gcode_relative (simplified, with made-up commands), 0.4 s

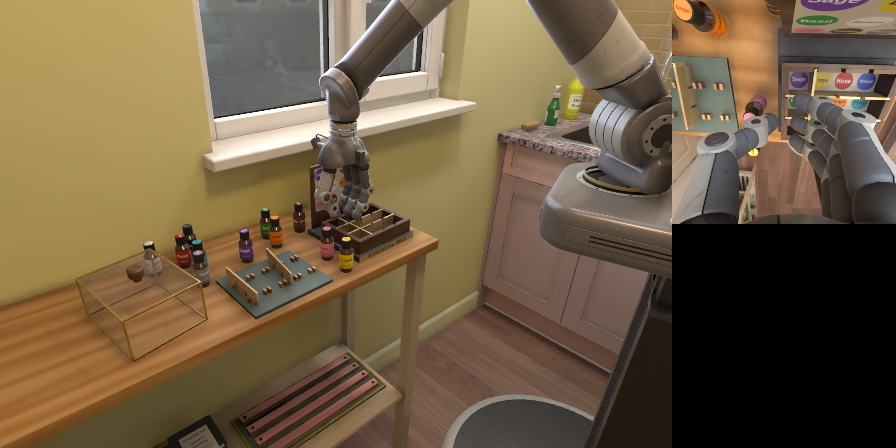R 583 154 110, 1 3 -100, -27 -96 -3, 15, tips 0 -19 176, 30 19 178, 0 18 178, -30 19 178. Base. Camera 64 930 543, 51 -73 -45, -83 -56 -1

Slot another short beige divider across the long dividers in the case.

G91 G1 X24.1 Y89.1 Z8.0 A-3.1 B0.6 C-3.7 S14.1
